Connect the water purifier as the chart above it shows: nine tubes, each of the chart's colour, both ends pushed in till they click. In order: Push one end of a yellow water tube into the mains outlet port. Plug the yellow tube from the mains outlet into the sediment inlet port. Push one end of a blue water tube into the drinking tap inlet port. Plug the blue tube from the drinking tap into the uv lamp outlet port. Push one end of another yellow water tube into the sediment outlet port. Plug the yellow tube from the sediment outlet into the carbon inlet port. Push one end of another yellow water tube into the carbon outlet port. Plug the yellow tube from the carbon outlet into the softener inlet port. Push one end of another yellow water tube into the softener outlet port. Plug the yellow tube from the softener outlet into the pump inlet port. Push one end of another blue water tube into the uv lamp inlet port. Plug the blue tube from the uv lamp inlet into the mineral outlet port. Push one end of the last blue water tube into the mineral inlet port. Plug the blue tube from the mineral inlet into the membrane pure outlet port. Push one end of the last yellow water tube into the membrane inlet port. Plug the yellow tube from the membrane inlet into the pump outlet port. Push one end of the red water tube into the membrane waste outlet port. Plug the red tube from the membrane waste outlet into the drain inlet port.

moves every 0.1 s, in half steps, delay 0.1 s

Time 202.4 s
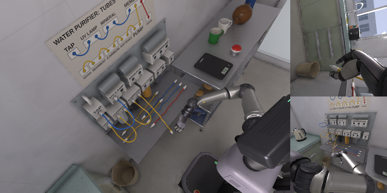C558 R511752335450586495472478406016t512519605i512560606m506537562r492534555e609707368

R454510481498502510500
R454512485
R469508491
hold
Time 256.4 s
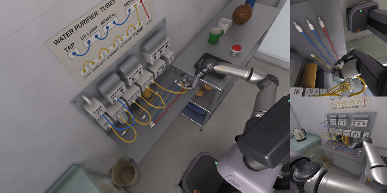C558 R521706390402518508512585448003t513528604i514549605m506538553r492535547e626686365

R458464522541478521500
R454464522543478522500e466514514
R446466521543478522500e461516516
R431468521541478521500e443522522
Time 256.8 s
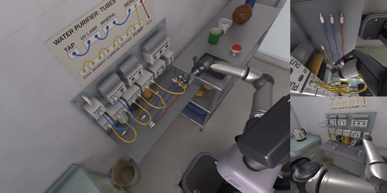C558 R514700394400505498506596471003t513528604i514549605m506538553r492535547e621687368

R416470524539480521500
R414478525531484515500
R424486527521490511500
R449492518
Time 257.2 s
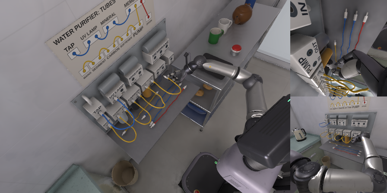C558 R500695398401497488498599489003t513528604i514549605m506538553r492535547e609690371

R475496509506498502500
hold
hold
R499498497
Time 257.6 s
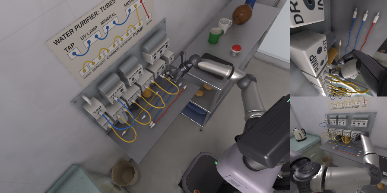C558 R497695399401496487497600492003t513528604i514549605m506538553r492535547e606690372

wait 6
R498498499
R497498507
R494500515
R488498519
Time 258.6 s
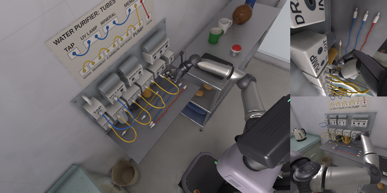C558 R497695400401496487497600492003t513528604i514549605m506538553r492535547e605690372

R484498517
R485496511498502499500
R488496504497506497500
R492494499497508497500
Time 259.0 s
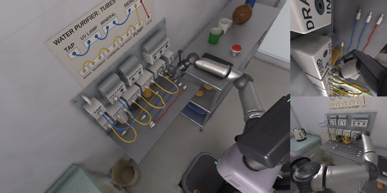C558 R495695403401497488498600491003t512528604i514549605m506538553r492535547e601690372

R494494498497508497500
R494494498
hold
hold
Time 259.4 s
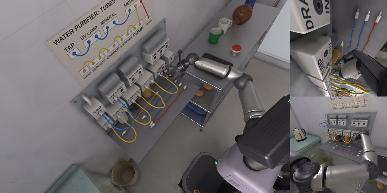C558 R494695403400498491499599489003t512528604i514549605m506538553r492535547e601689373

hold
R496498498500500500500
hold
hold
R491496501t503522491i504478490r500501500
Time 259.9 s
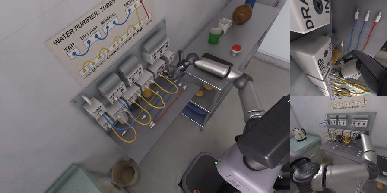C558 R494695403400498491499599489003t512528604i514549605m506538553r492535547e601689373

R487496505t505532483i507469481
R484496508500500500500t505532483i507468481
R482494512i507468480
R485494511
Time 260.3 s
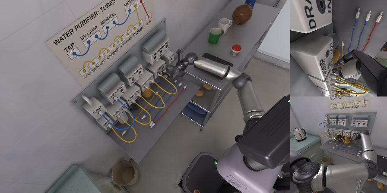C558 R493695404400499491500599489001t510530603i513549605m506538553r492536547e599689373

R482494512t508530484r500500499
R482494512
R480492511
R480492511
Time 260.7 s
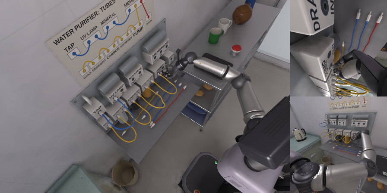C558 R493695405400499491500599489000t508531603i513550605m506538553r492536547e597689373

R480492511t508530484
hold
R486494503
R491496496
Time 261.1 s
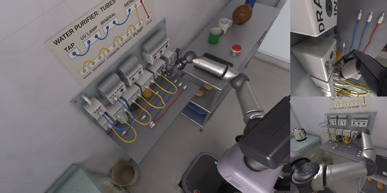C558 R492694406400499491500599489000t507531602i513550605m506538553r492536547e596689373

R498498488
R501498487
R502498486
hold
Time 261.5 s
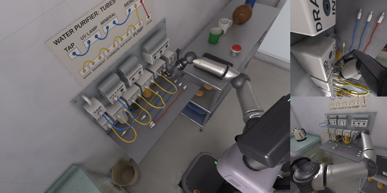C558 R492695405400499492500599489000t509530603i514549605m506538553r492536547e598689373

hold
hold
hold
R494498498
R490498504
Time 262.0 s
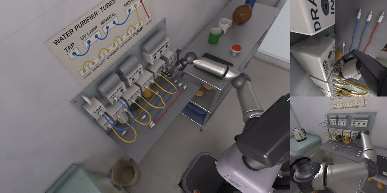C558 R492695405400498492499599489001t509530603i514549605m506538553r492536547e598689373

R488498508
R488498508
R488498508
R490498504
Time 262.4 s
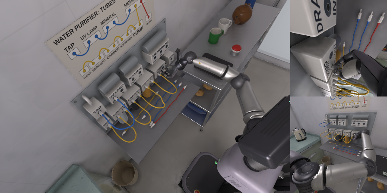C558 R492695406400499491500599489000t507531603i513549605m506538553r492536547e597689373

R494498500
R497498492
R499498493
hold
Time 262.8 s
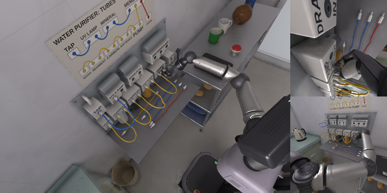C558 R492695406400499492500599489000t507531603i514548605m506538553r492536547e597689373

Rt510531483i506468481
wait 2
R497498497t505517494i503483493
R498498499t499500500i500500499
R499498497500502500500t500499500i500501500
R505498498t501498500i501502500
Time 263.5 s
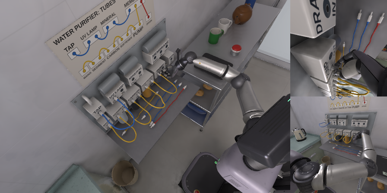C558 R492695406400498491499599489002t506529603i513550605m506538553r492536547e598689373

R532498501t501497500i500503500
R567498506502500501500t502494500i499505500m500500502r500499502
R601500503504498502500t504495501m500500505r500498505
R624502493506496500500t504496501i499503500m500499506r500498506
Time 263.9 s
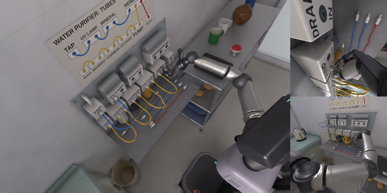C558 R498695406400498492499599489009t507524603i513554605m506537554r492536548e605689372

R634508476513490501500t504499501m500498504r500499505
R634512459520486500500i500501500m500499503r500500504
R629518441528480501500r500500503
R619524428534476501500t501500500m499500502
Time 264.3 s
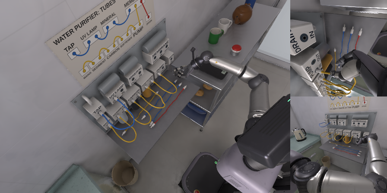C558 R519696403401499488499600497011t512522604i513556605m506536560r492534554e626686365

R602528421540474502500
R581530421542472503500m500500502
R555530425543470501500m500501501e565464438
R529530432543470501500m500501501
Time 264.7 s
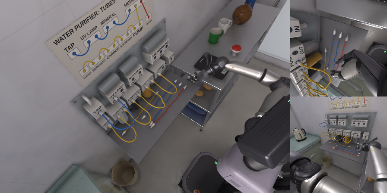C558 R536701391403501474496598518012t512522604i513557605m505536562r492534555e642681353

R501530440543470501500
R478530443542472503500
R461530447542472503500
R453530448542472503500
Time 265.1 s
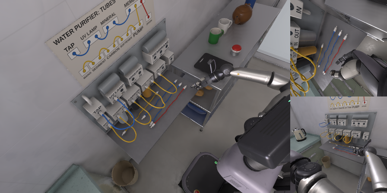C558 R537706380409508460491591540012t512522604i513557605m505536562r492534555e645679351

R450528449544472503500
R450528449544472503500
R448528448544472503500
R449528446542472503500
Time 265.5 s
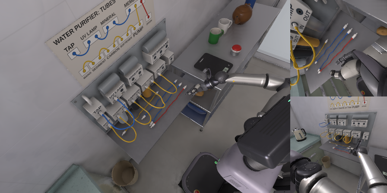C558 R530711372416518449481578559012t512522604i513557605m505537562r492534555e641681355

R449528446542474503500
R449528446543474501500
R449528446545474501500
R449528446544472503500
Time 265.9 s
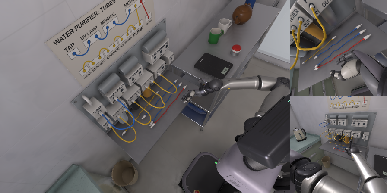C558 R522717363424530443470562573012t512522604i513557605m505537562r492534555e636685359

R448528448542472503500
R449528446542472503500
R449528446542472503500
R449528446544474503500e442540525
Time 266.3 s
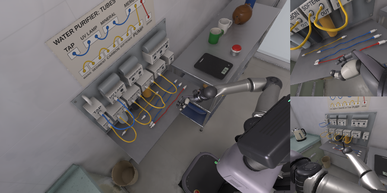C558 R514722354433543440457543579012t512522604i513557605m505537562r492534555e628690364

R449526446544474503500e441546523
R448526443544474503500e437546521
R447528445542472503500
R442530447542472503500
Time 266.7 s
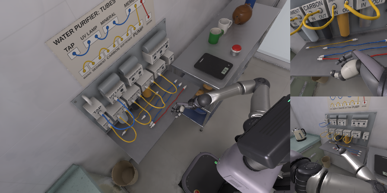C558 R506727346441557443444522580012t512522604i513557605m505537562r492534555e617697368

R423534461540474502500
R401536478538478503500
R380534506528484501500e378540507
R373528529517490501500e384532502
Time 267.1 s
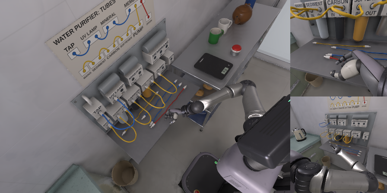C558 R493733340448568449432504574012t512522604i513557605m505537562r492534555e601703370

R377520546
R384512554
R391504558
R400498558e414492488
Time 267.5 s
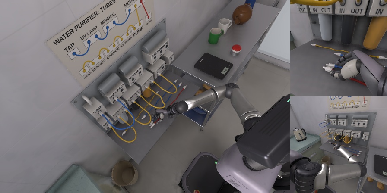C558 R474737347450571450430500571012t512522604i513557605m505537562r492534555e584705369

R430496542
R462496523
hold
hold
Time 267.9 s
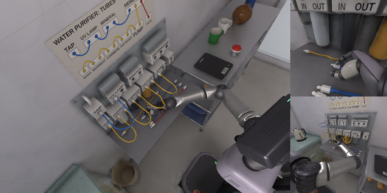C558 R463737353450571450430500571012t512522604i513557605m505537562r492534555e576704368

hold
hold
R488504512500492500500
R478510526500484500500
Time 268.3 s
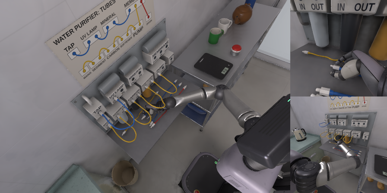C558 R462737354450571450430500571012t512522604i513557605m505537562r492534555e576704368

R478516528
R486520518
R496522505502496501500
R500520500
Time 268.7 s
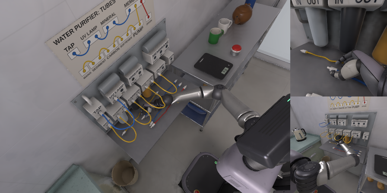C558 R459740357453570447425500566012t512522604i513557605m505537562r492534555e573703367

R501514498
hold
hold
hold
Rt500504500i500496500
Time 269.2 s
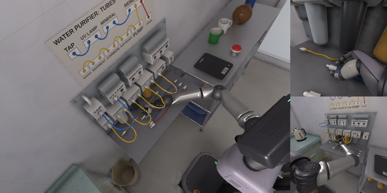C558 R460742358453571447425500566012t513522604i513557605m505537562r492534555e573704367

hold
Rt499504500i500495500
Rt499504500i500495500
Rt499504500i500495500
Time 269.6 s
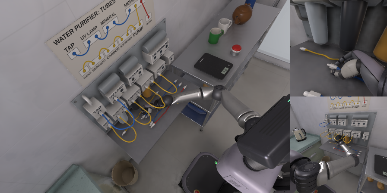C558 R460742357453571447425500566006t514526605i513552605m505537562r492534555e573704367

Rt499505500i500495500
Rt499504499i500496499
Rt500509497i502491497m500500498r500500498
Rt500514495i502486494m500500497
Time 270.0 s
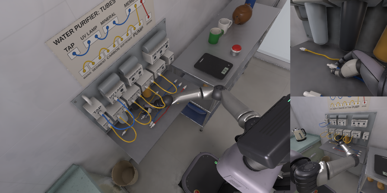C558 R460742357453571447425500566004t514527605i513550606m505537562r492534555e573704367

Rt500512495i502489495r500500497
Rt500507498i501494498m500500497
Rt500506498i501495498r500500498
Rm500500497r500500498
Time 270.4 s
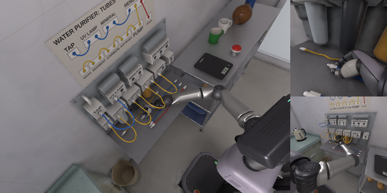C558 R460742357453571447425500566004t514527604i513550605m505537558r492534552e573704367

Rr500500498
Rm500500497r500500498
hold
R499498497
R499488497r500501499
R504478495
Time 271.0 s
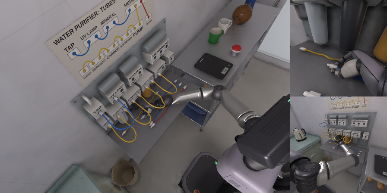C558 R460742357453571447425500566004t514527604i513550605m505537555r492534549e573704367

R524474480499494502500
R549478462497488503500e548498514
R565486447494482504500e561502515
R572486441493482506500e566504513
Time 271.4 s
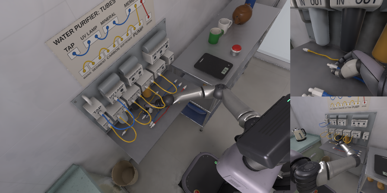C558 R464739354454570445423500563004t513527604i513550605m505537555r492535549e578703369

R570480436490484509500t500507498i501493498e565502510
R568474431486486512500t500509497i501491497m500501499r500501499e569502507
R562462429482490516500t501510497i502490497e566504504
R558448429479496519500t502511496i502489496m500501498e563506500
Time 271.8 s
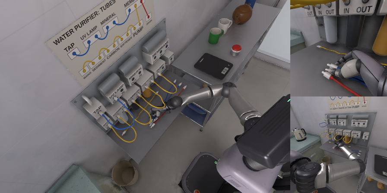C558 R476735344456564437417499556003t513528604i513550605m505537554r492536548e590703370

R551428430474500526500t502512496i502487495r500500499e562512496
R547414429470502531500t502513496e558524490
R539398434467504536500
R532386440467506538500
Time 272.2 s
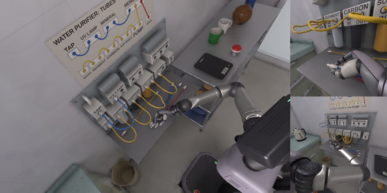C558 R484723333448547429418495557003t513528604i513549605m505538553r492536547e599707369

R523374451468508541500
R513368458468510541500
R507362468470510540500
R503358477469512537500e470540483
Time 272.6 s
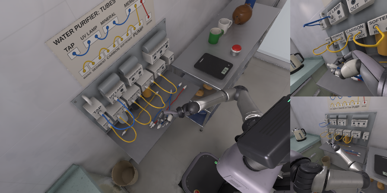C558 R487702325437521425423488562003t513528604i513549605m505538553r492536547e601714366

R500356485471514533500e458516496
R500356489471514529500t501509497i501491497e452496506
R502362494475514524500t501507498i501493498e454470516
R507372499477512519500t501506498i501494498e461452521
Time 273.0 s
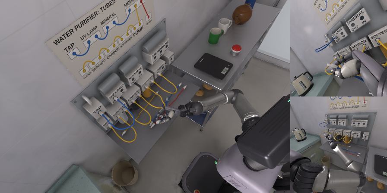C558 R487678323430498429430486570004t513528604i513550605m505538553r492536547e594714366

R511384505483512515500t501507498i501492498e476434527
R514396508486510512500t501505499i501494499m500499501e487426525
R514402512489510511500r500500501e500418526
R515410515490508509500i501494498e507418520
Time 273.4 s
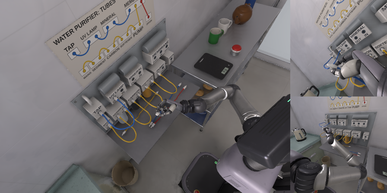C558 R489659324426485434435487575004t513527604i513550606m505538553r492536547e591703371

R513436510493506506500m500500501
R507464505
hold
hold
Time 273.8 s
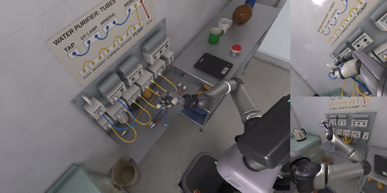C558 R491649326425480437438488578004t514527604i513550605m505537554r492536548e592696372

hold
hold
hold
hold
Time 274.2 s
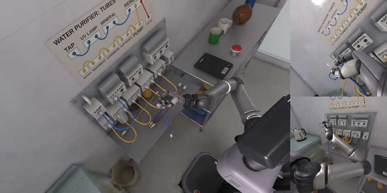C558 R491649326425480437438488578004t514527604i513550605m505537554r492536548e592696372

hold
R500500496
hold
hold
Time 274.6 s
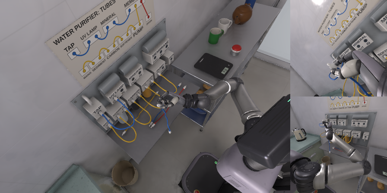C558 R491649326425480437438488578004t514527604i513550605m505537554r492536548e592696372

hold
hold
hold
hold
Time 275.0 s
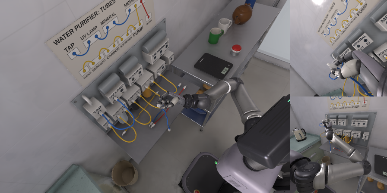C558 R491649326425480437438488578004t514527604i513550605m505537554r492536548e592696372

hold
hold
hold
hold
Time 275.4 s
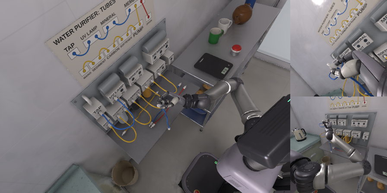C558 R491649326425480437438488578004t514527604i513550605m505537554r492536548e592696372

hold
hold
R498500495486502492500t501509498i501493498e500484504
R499500493471506486500t501509497m500500499
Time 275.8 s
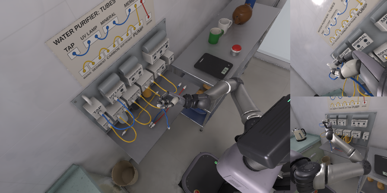C558 R491649326425480437438488578004t514527604i513550605m505537554r492536548e592695372

R499498491460508481500t501510497i501492497r500500499
R499498491455508479500i501491497e476472501
R501498492455508479500t501508498e483464504
R501498492454508476500e483458504
